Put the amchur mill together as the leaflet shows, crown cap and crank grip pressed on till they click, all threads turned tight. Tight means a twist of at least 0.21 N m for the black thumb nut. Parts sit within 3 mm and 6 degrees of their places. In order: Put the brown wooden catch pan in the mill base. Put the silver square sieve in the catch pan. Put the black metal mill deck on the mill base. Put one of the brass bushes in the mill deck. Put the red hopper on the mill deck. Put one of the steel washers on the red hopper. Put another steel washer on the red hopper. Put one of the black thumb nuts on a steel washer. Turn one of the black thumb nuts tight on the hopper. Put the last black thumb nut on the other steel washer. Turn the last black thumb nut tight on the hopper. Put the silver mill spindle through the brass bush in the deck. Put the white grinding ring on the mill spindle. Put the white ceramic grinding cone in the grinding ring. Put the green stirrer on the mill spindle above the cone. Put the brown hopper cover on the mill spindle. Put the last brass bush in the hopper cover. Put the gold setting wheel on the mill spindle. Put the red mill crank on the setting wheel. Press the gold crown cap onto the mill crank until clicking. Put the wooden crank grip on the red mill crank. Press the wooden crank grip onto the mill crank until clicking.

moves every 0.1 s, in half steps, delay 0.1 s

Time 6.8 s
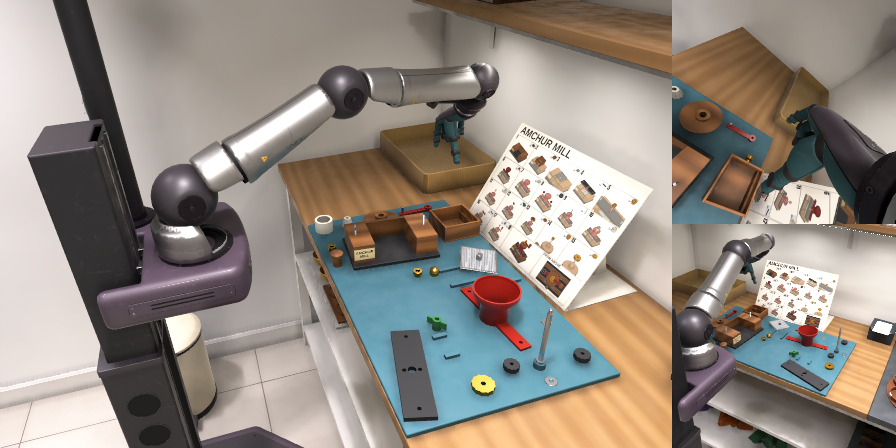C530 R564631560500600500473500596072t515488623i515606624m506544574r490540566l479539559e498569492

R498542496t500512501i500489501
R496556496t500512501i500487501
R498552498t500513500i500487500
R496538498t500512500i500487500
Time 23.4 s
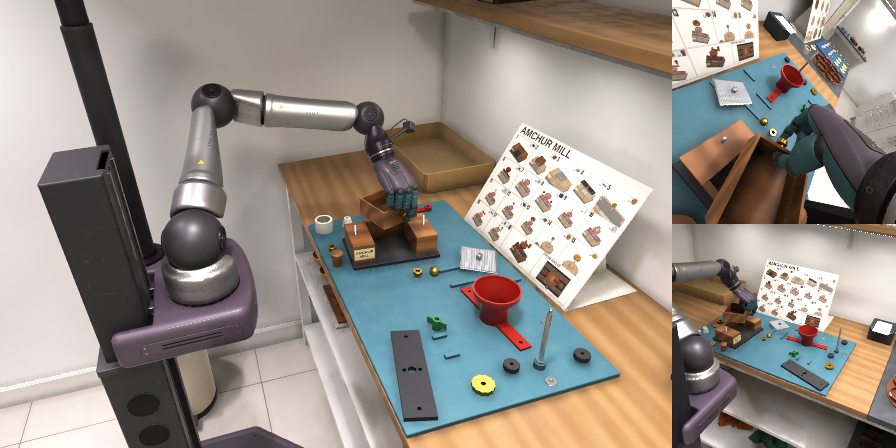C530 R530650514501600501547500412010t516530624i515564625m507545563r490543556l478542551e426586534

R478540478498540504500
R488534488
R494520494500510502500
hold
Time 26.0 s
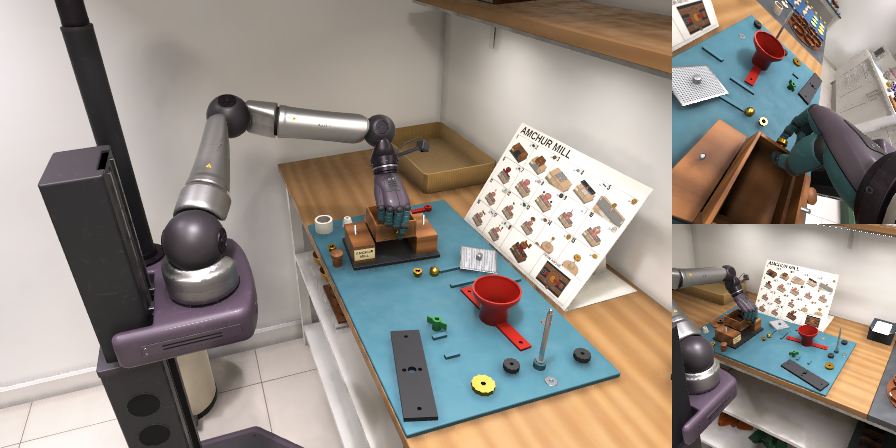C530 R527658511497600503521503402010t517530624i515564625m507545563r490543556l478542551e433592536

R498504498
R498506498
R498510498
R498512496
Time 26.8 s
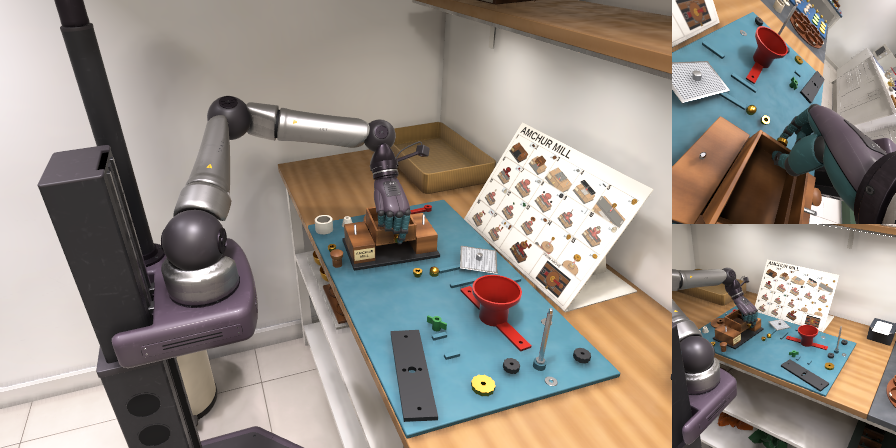C530 R528662511497600503521504402009t516531624i515565625m507545563r490543556l478542551e433593536

R498516498t500518494i503480493
R498516498
R498514498
R498514498
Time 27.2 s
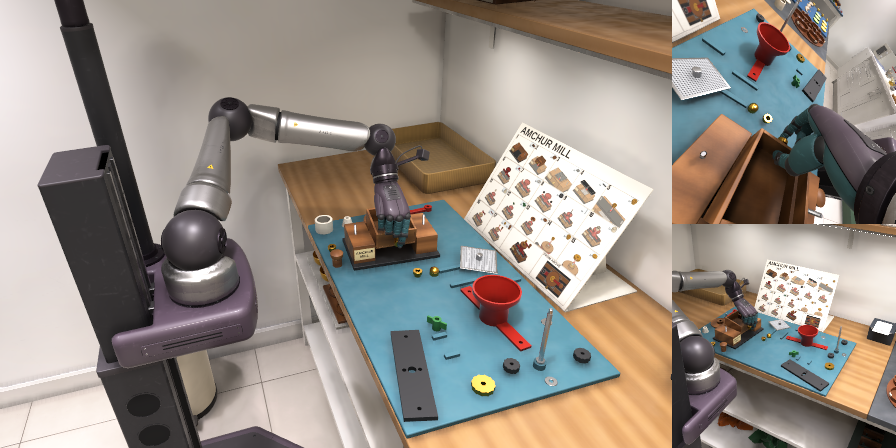C530 R527664511497600503521504402009t516532624i515566626m507545563r490543556l478542551e433594537

R498514498
R498514498
R498514498
R498516498
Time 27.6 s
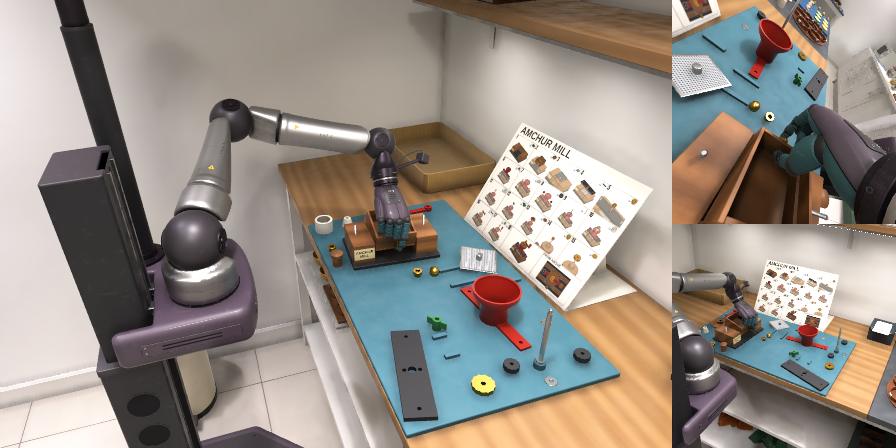C530 R527667511497600503521504402009t515532623i515566626m507545563r490543556l478542551e433595537

R498516496t501516495e500518506
R498516496
R498516496
R498512500
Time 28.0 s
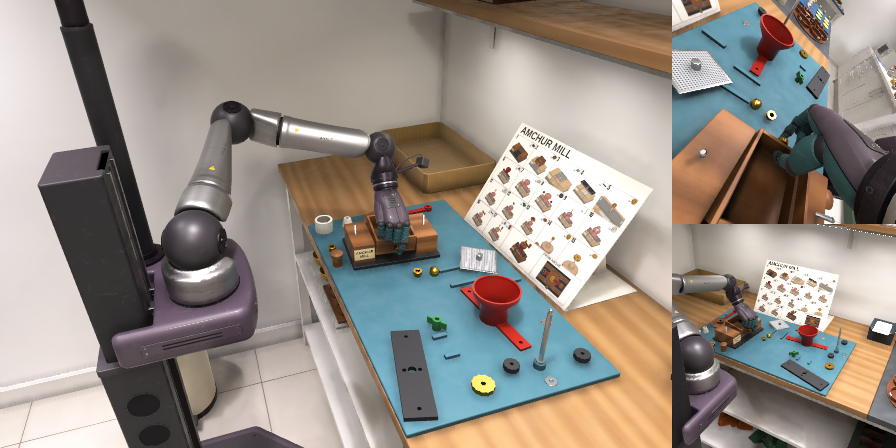C530 R527669511497600503521504402009t515531624i515565625m507545563r490543556l478542551e434597538

R500510500
R500508500
R500508498
hold
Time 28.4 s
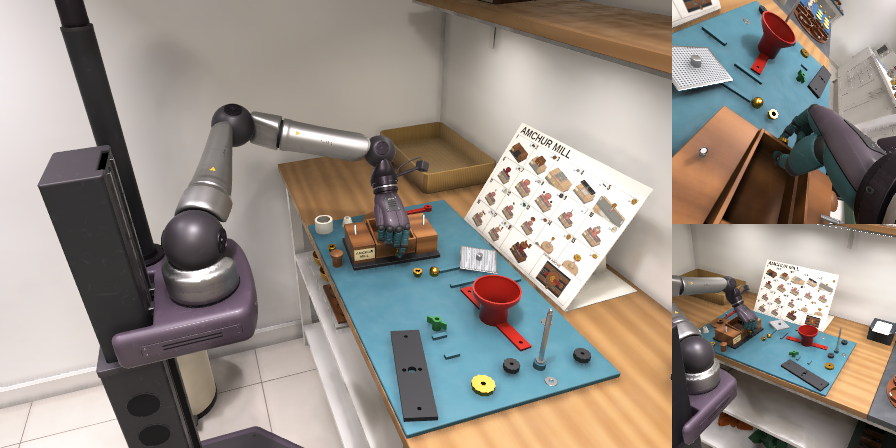C530 R527671511497600503521503402009t515531624i515565625m507545563r490543556l478542551e434598538

R498502498
hold
hold
R498482498
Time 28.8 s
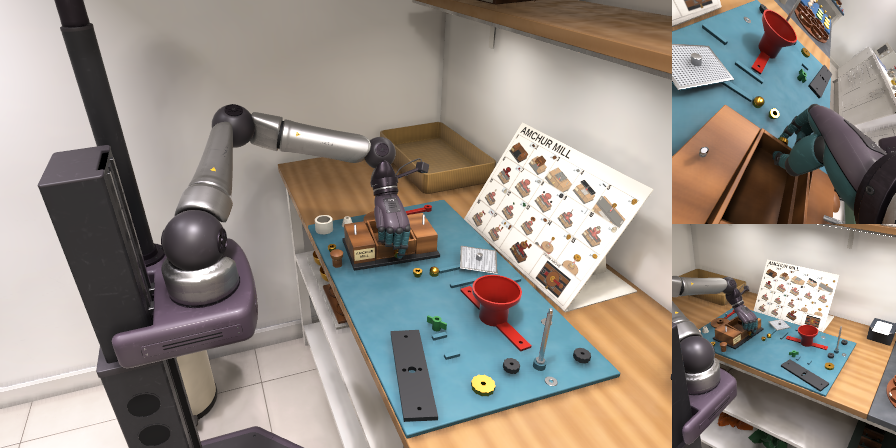C530 R528672511497600503521503402009t515531624i515565625m507545563r490543556l478542551e434599538

R498464498
R498448498
R498442498
R498442498t501519494
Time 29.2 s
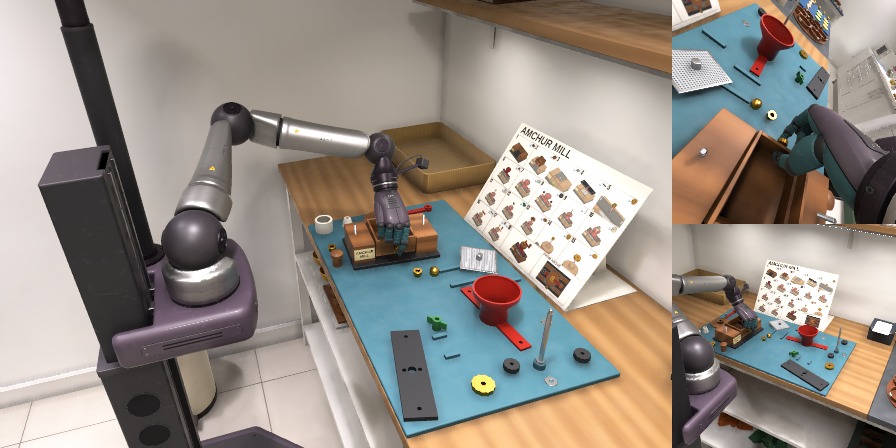C530 R527668511497600503521503402009t515530624i515565625m507545563r490543556l478542551e433597538

R500442498
R500444498
R500448498
R498462498
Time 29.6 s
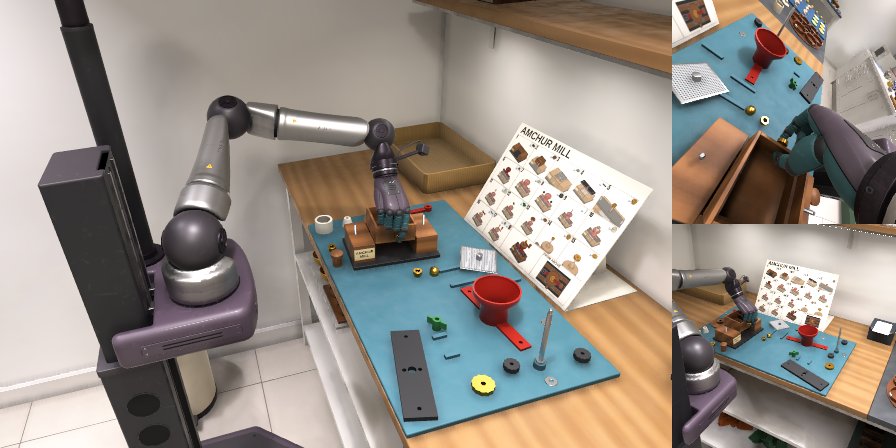C530 R527660511497600503521503402010t515530624i515565625m507545563r490543556l478542551e432592536

hold
hold
hold
hold
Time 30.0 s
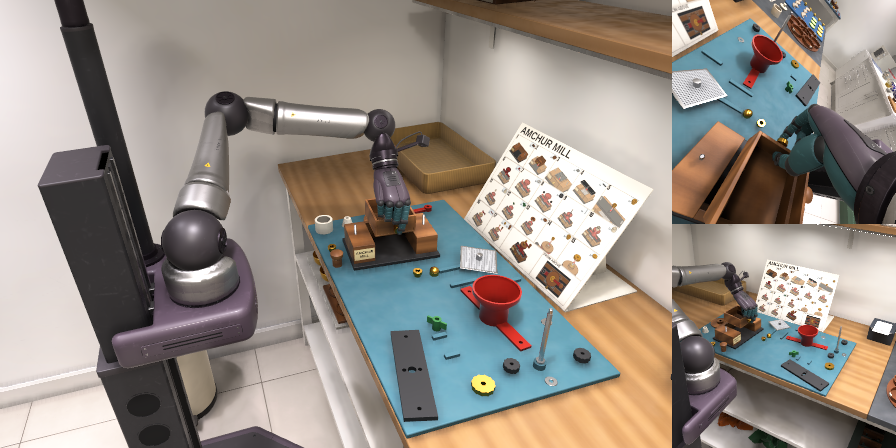C530 R527655511497600503521503402010t515530624i515564625m507545563r490543556l478542551e432590535

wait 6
R500500498498500500500
R500504498496500498500
R500506498494500498500
R498508498494502498500e496524510
R498508498494502498500
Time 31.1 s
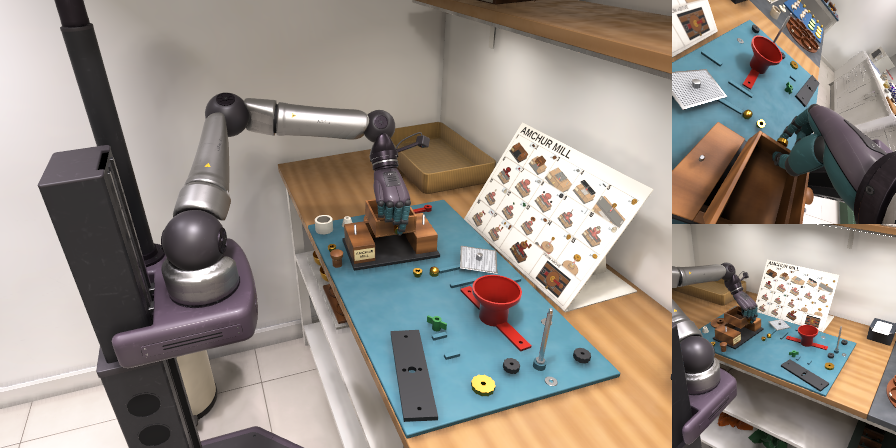C530 R528656511498600501521501402010t515530624i515564625m507545563r490543556l478542551e432591536

R498508498494502498500
R498508498
R498508498
R498508498
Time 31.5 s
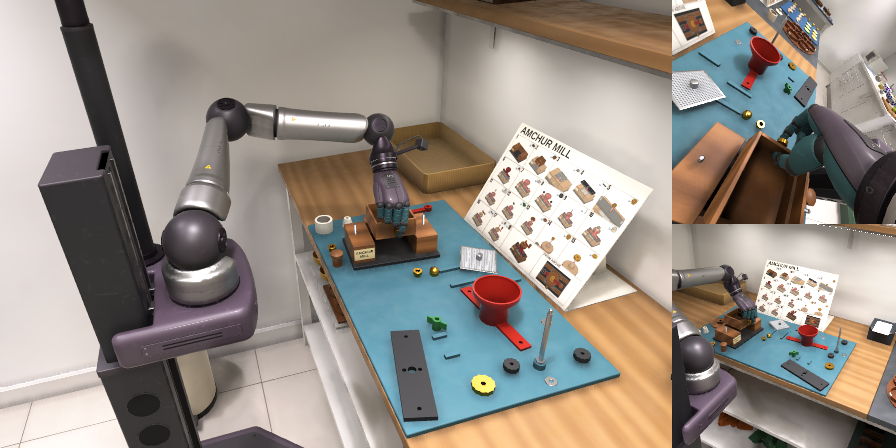C530 R527657511499600497520498402010t515530624i515564625m507545563r490543556l478542551e432595537

R498506498
R498506498t502519494
R500504498
R500504498
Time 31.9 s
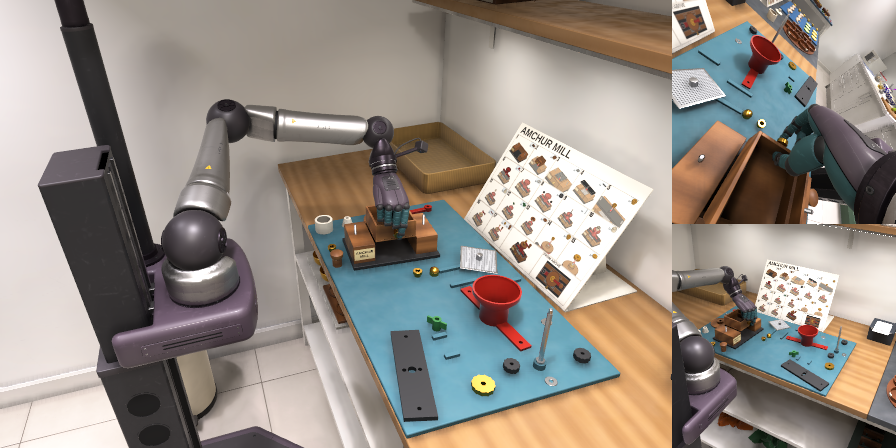C530 R527659511499600497520497402010t515530624i515564625m507545563r490543556l478542551e432595537

R500504498
R498508498
R498510498
R498512496
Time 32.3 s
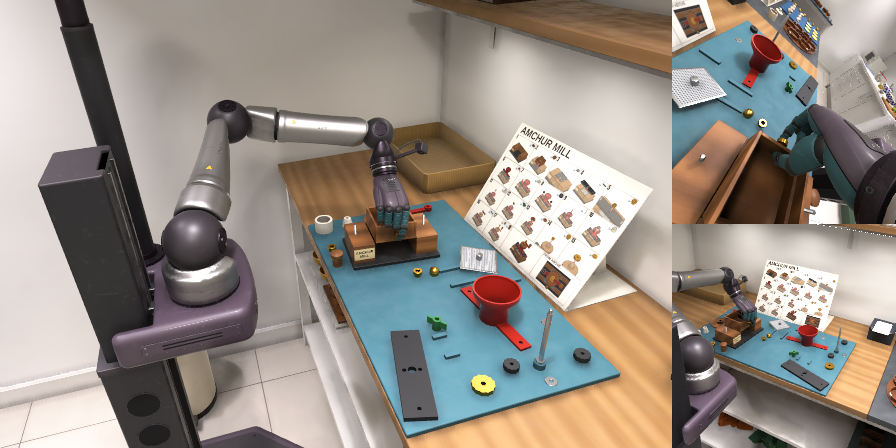C530 R528660511499600497520497402010t515530624i515564625m507545563r490543556l478542551e432596538

R498514496
R498514496
R498514498
R498512498
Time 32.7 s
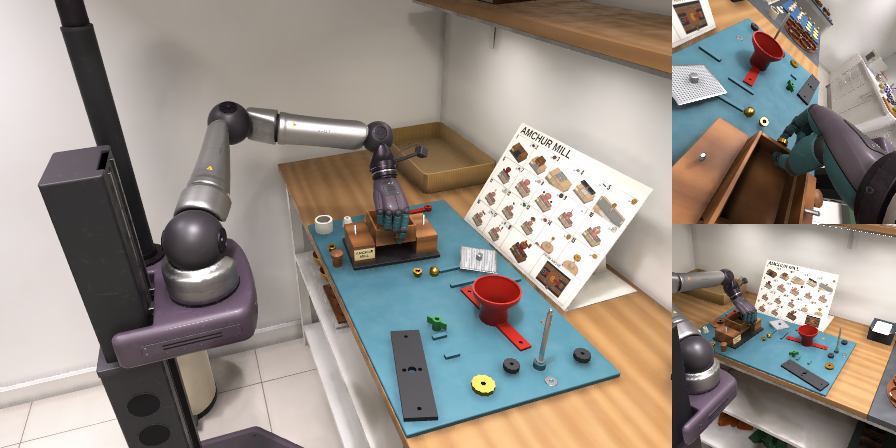C530 R527662511499600497520497402010t515530624i515564625m507545563r490543556l478542551e432597538

R498512498
R500514498
R500514498
R500514498
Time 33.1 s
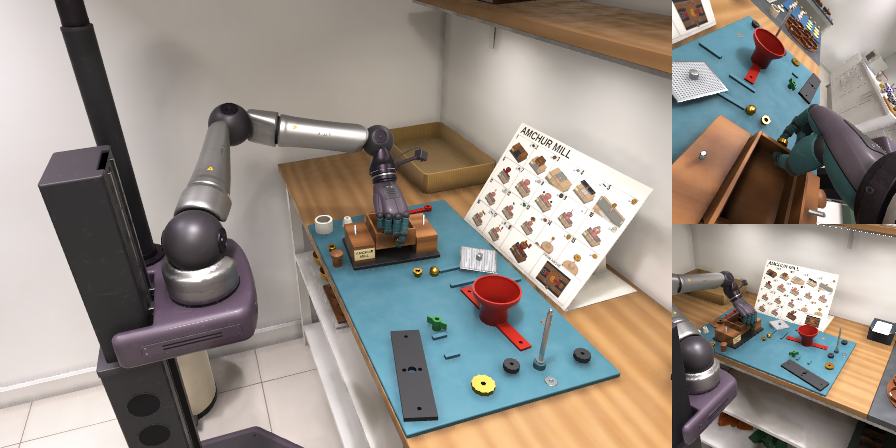C530 R527664511499600497520497402010t515530624i515564625m507545563r490543556l478542551e432598538

R498514498
R498514496
R498514496
R498512496
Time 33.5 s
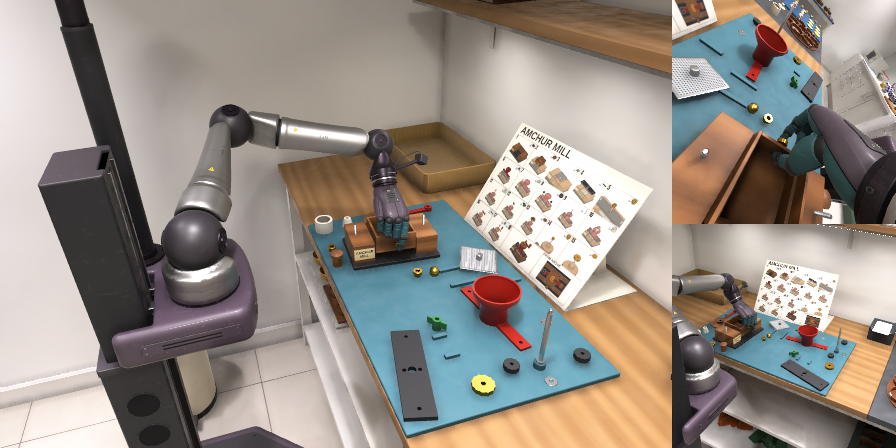C530 R527667511499600497520497402010t515530624i515564625m507545563r490543556l478542551e432599538

R498512498
R498512498
R500514498
R500512498
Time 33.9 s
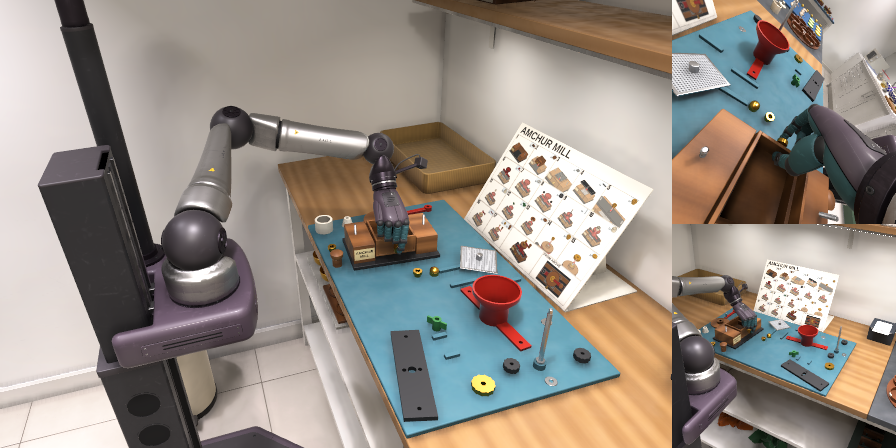C530 R527669511499600497520497402010t515530624i515564625m507545563r490543556l478542551e433600539

R500510498
R498508498
R498508498
hold
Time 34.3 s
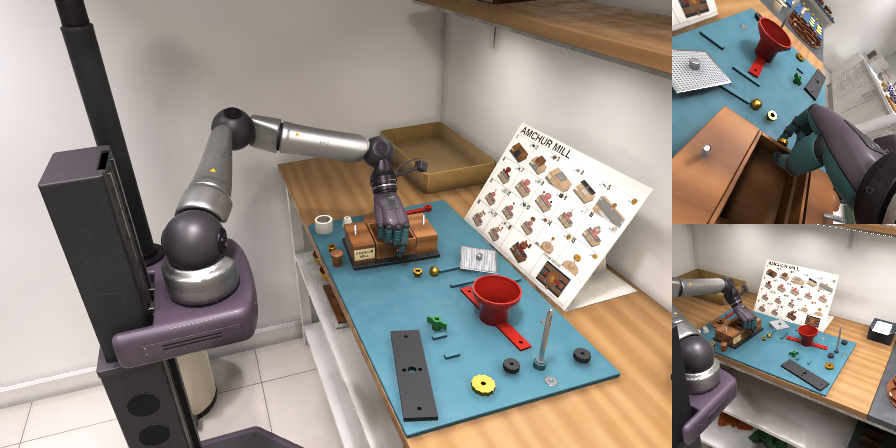C530 R528671511499600497520497402010t515530624i515564625m507545563r490543556l478542551e433601539

hold
hold
R498502498t501511497i501489497
Rt500501500i500499500
Rt500498500i500502500
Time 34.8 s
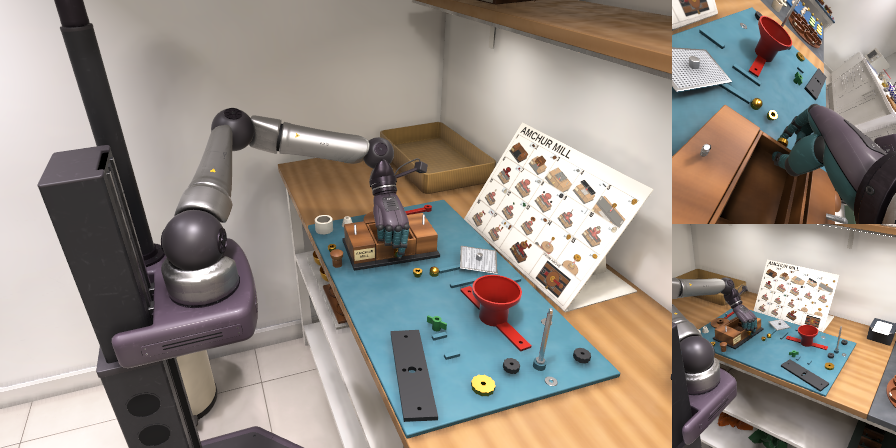C530 R527672511499600497520497402010t515530624i515565625m507545563r490543556l478542551e433601539

Rt500496500i500504500
Rt500492500i500507500m500500502r500499502l500499501
Ri500507500m500499506r500499504l500499504
Ri500503500m500498507l500499503
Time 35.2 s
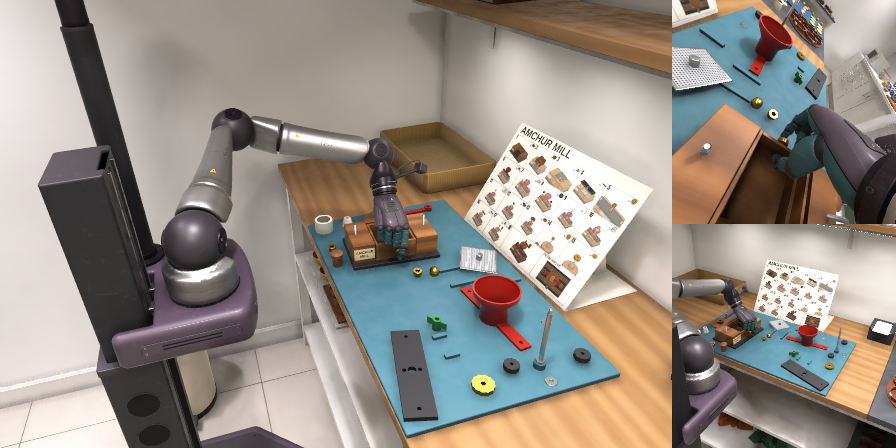C530 R527672511499600497520498402019t515524625i515571625m507545564r490542557l478541552e433601539

Rt500499500m500499507r500499506l501499505
R500490498m500500505l500500503
R500476498r500499505l500500503
R498468498r500500502
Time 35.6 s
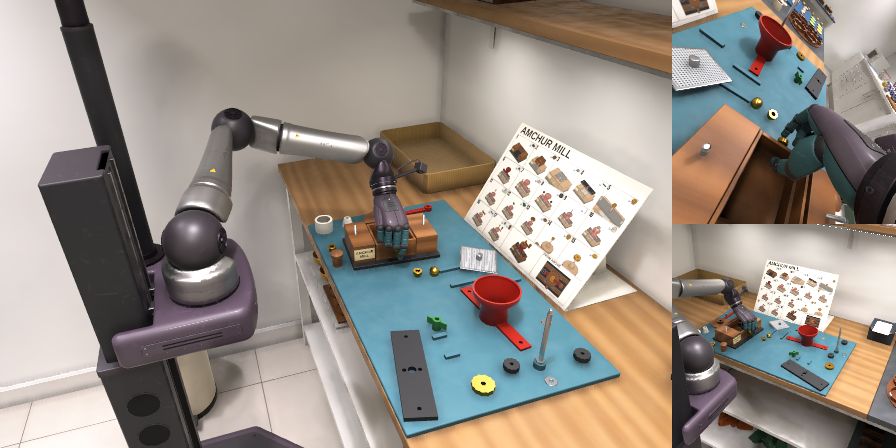C530 R527672511499600497520498402022t515521625i515572625m507543573r490541564l478540557e433601539

R498474498m499500501r500500502l500500501
Rl501500501
Rm500500501
hold
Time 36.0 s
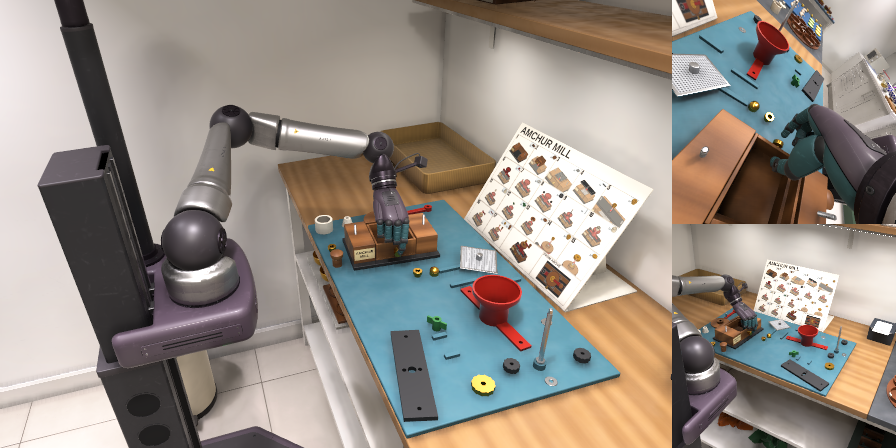C530 R527668511499600497520498402022t515521625i515572625m506543574r490540566l478540558e433599539

Rl500499501
hold
Rt500499500i500501501
Rt500493501i501509502m499501510
Rt499482501i504520501m498509529
Rt500473500i504526499m498536546
Rt500474497i506520498m500558538
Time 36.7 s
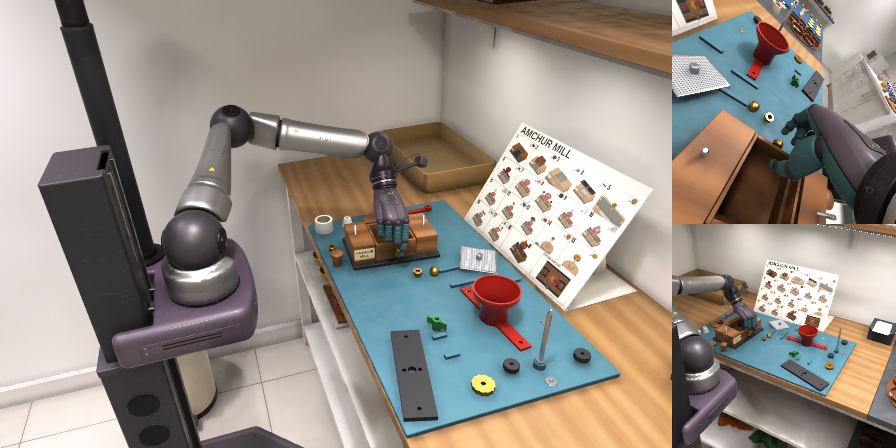C530 R527668511499600497520498402035t515514626i516583627m506544587r490540566l478539559e433599539

Ri506513497m502545520
Rm502527502
Rm501512499
Rt500499500
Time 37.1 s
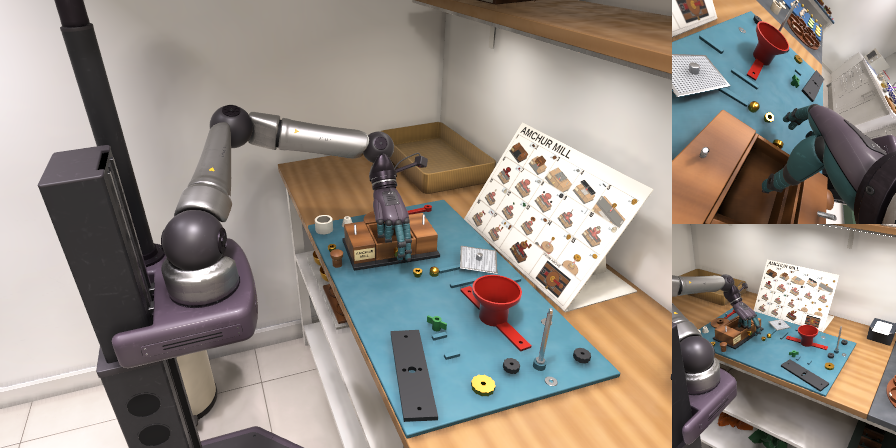C530 R527668511499600497520498402096t515489623i524605624m506599626r490540566l478539559e433599539

Rt500502501i500499501m500499501
R498492498500498500500t500518501i500484501m500487500
R498482498500496500500t500517501
R502468496500492500500t500513500i500488500m500488500e490490498
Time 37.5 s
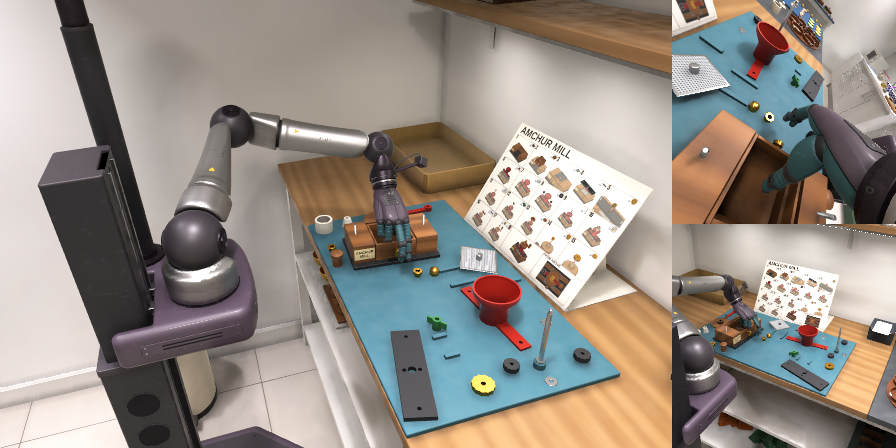C530 R527668511499600497520498402093t515493624i524601625m506600625r490540566l478539559e433599539

R506458496500488498500t500512500i500489500m500488500
R520454496500484498500t500515500i500487500m500488500
R536458496502480500500t500514500i500488500m500488500
R554466494502476500500t500511500i500488500m500488500
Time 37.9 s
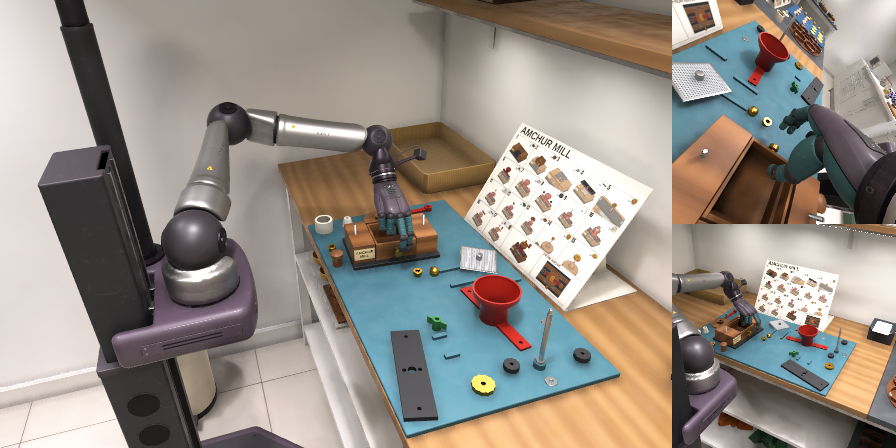C530 R528663511500600497526497403055t515513624i524582626m506584625r490540566l478539559e431597538

R570474492502470500500t500508500i500495500m500488500
R578482490502466500500t500502500i500494500m500495500
R582488490502464498500t500502500m500496500
R584492490502464498500t500502499
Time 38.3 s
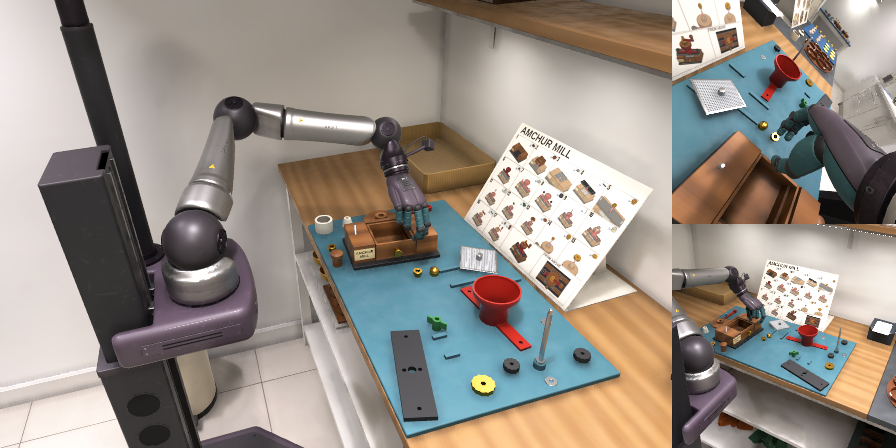C530 R538658510499600498540498408032t515524624i524571625m506570625r490540566l478539559e437593536

R584494492502462498500t501510498i499495499m500495499r500500497l500500498
R584494490502462498500t500503499i499497499m500498499r500500499l501500500
R584496490502460500500t501508499i499495499m500496499r500500498l501500499e558492480
R584496490502462500500t500495502i500502501m500502501r500500502l500500501e560490476
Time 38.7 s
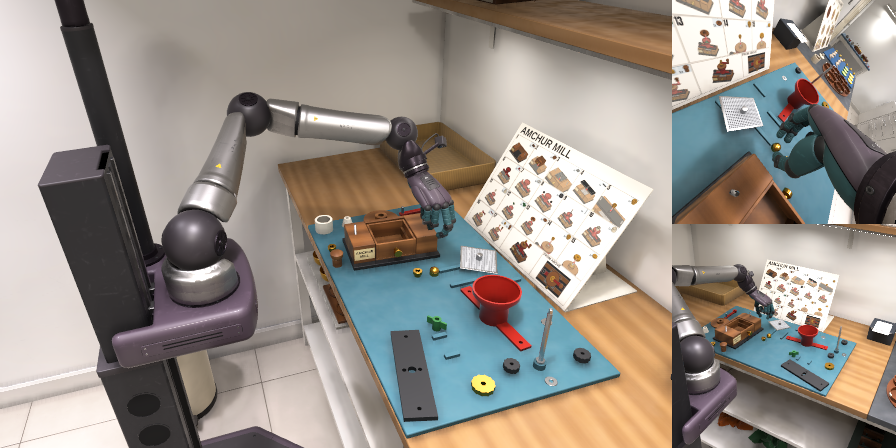C530 R552657509500600499557499418022t515530623i523566625m506566624r490540564l479539558e446590533

R584498490502462500500t500495501l500500501
R582504490502464498500
R578514490502466498500
R568528492502468498500
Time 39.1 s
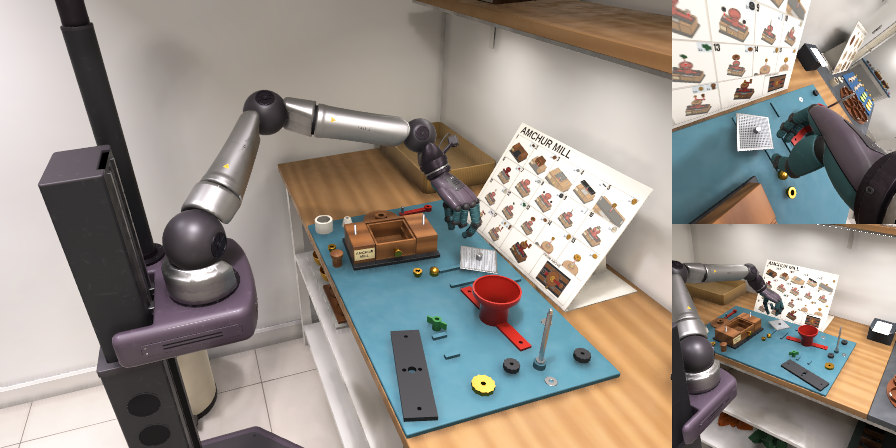C530 R565657508500600499573500432027t515526624i523568626m506568625r490540566l479539559e456589529

R554538494502472498500
R536544494500478500500
R520546496500482500500
R508540496500488500500
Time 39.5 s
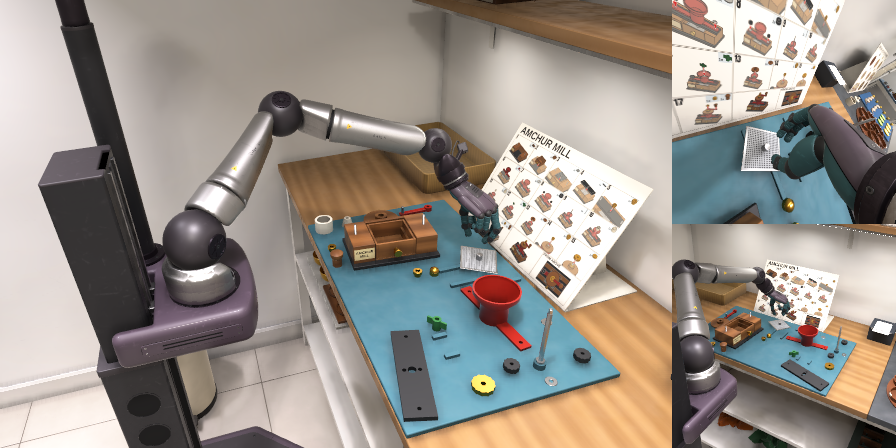C530 R575663507500600500583500444028t515525624i523568626m506568625r490540566l479539560e464589525

R502532498502492498500
R500522496
R500514498
R498508498500498500500
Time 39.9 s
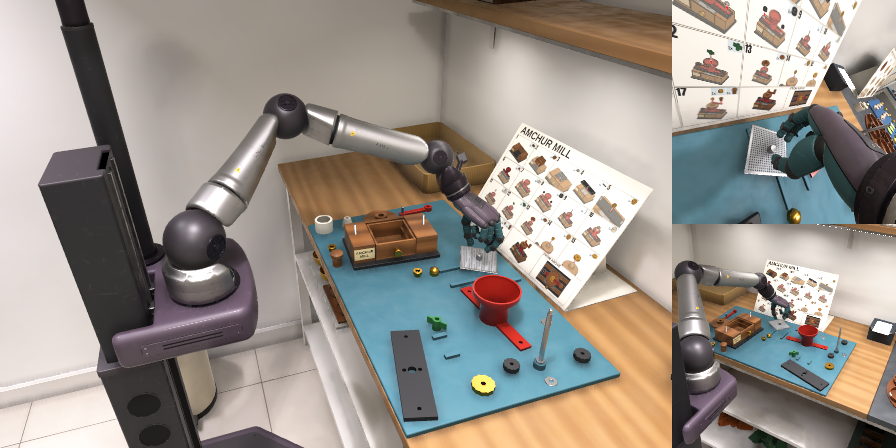C530 R576668507500600500586500449028t515525624i523568626m506568625r490540566l479539560e466590524

hold
hold
hold
hold
R500500496502500502500
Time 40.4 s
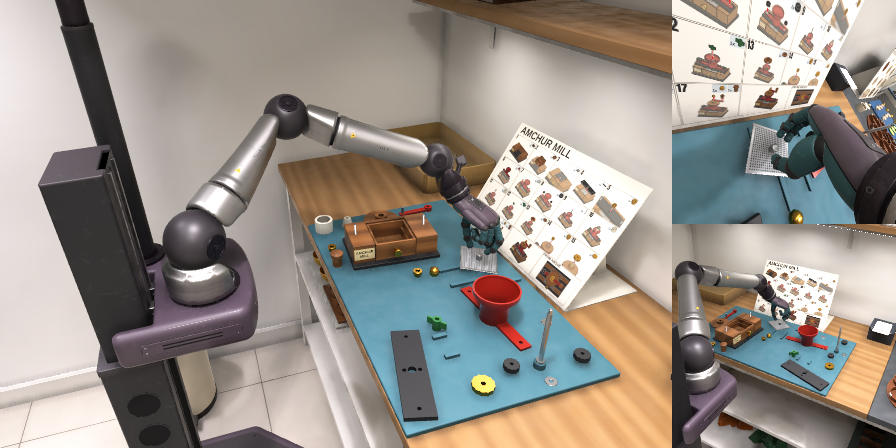C530 R576670507500600500586500450028t515525624i523568626m506568625r490540566l479539560e467590524

R500504496506500504500
R500508496510500506500
R500512494514500508500
R500512494514500508500
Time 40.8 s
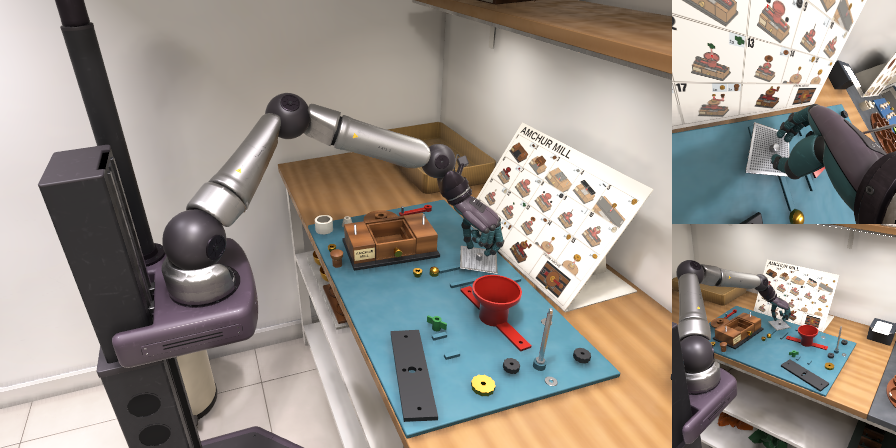C530 R576671507498600503586503450028t515525624i523568626m506568625r490540566l479539560e468589523

R500514494514500508500
R500514496510500506500
R500512496
R500512498504500502500
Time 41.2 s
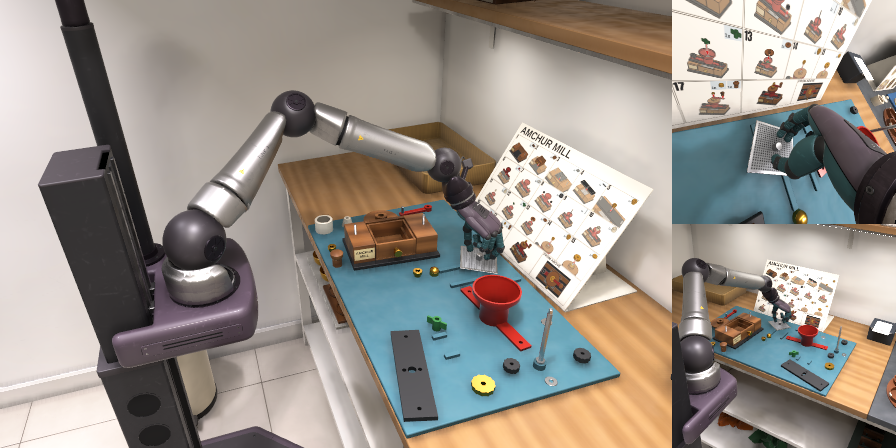C530 R576673507494599509586510450028t515525624i523568626m506568625r490540566l479539560e471587520

R500512498
R498512498
R498510498
R498508498
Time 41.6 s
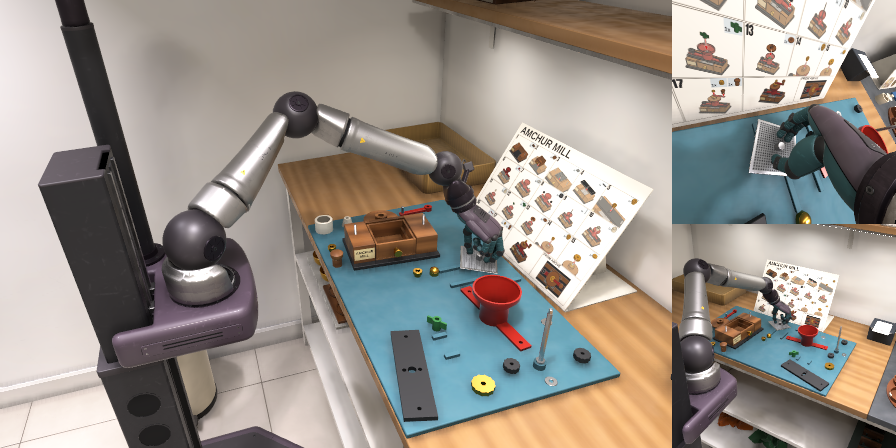C530 R576675507493599511586511450028t515525624i523568626m506568625r490540566l479539560e472588519

R498508498
R498508498
hold
R498498498i501501500
hold
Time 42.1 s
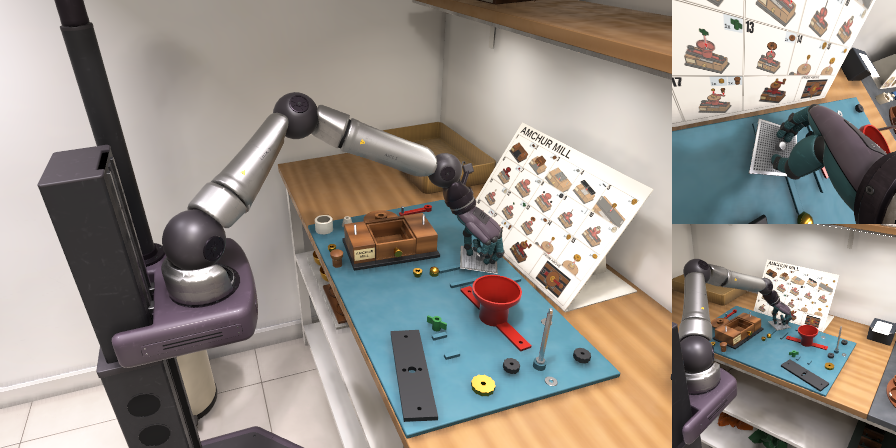C530 R576676507494599511586511450028t515525624i523567626m506568625r490540566l479539560e473588519

Ri501502500
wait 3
R498496498i500499500
R498494498
hold
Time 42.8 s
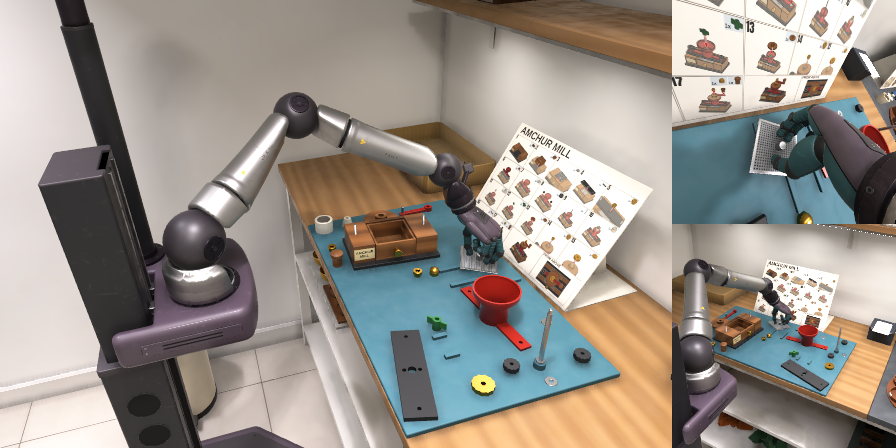C530 R576676507493599511586511450029t515525624i524569625m506568625r490540566l479539560e473588519

hold
hold
Rt500504500i500495500m500495500
hold
Rt500504500i499494500m500495500
